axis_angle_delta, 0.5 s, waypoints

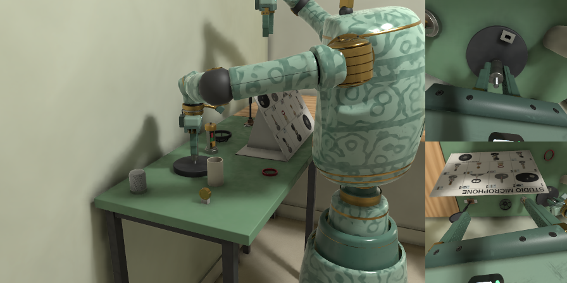R 334 -240 410, 0 0 -100, 0 100 0, 110. L 525 76 69, 2 0 -100, -19 98 0, 23. Base. Camera 124 1265 528, 26 -91 -33, -96 -26 -3

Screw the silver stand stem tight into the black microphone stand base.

right position: 0.0 0.0 0.0
left position: 0.0 0.0 -0.5; rotation: 0.01 -1.00 -0.05 0.3; gripper: 1.7
base: 0.0 0.0 0.0
